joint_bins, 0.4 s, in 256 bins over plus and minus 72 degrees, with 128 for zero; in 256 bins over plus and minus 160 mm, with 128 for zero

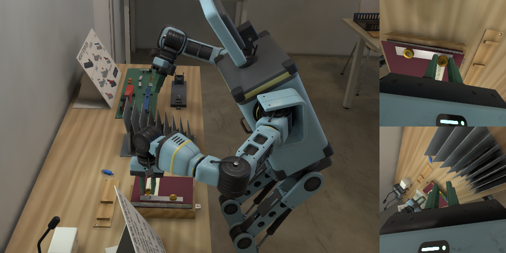R joints 123 42 -64 125 87 -89 -55, 457 -102 1066, 38 33 -86, -56 -66 -50, 18. L joints 109 54 -76 100 -95 96 -59, 525 314 889, 0 0 -100, 97 -23 0, 23. Torso joints 369. Base. Camera 633 1624 1916, -16 -85 -51, -99 16 4

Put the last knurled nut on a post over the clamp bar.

128 128 128 128 128 128 128 41 126 131 128 130 127 126 134 0 128 128 128 128
